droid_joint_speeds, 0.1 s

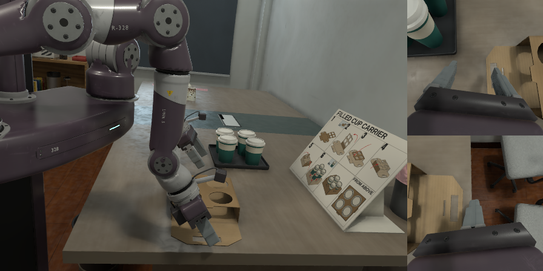R joints -49 65 6 110 26 -34 167, 391 112 45, 50 20 -84, 56 -82 13, 0. L joints 86 38 53 92 120 40 -14, 208 519 58, 58 24 -78, 26 -96 -10, 80. Torso joints 745. Base. Camera 549 -488 493, -31 90 -31, 93 35 10

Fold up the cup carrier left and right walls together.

[-0.20, 0.31, -0.06, -0.33, 0.71, 0.02, -0.13, 1.00, -0.07, 0.22, 0.25, -0.39, 0.76, 0.07, -0.32, 0.15, -0.001, 0.000, 0.000, 0.00]
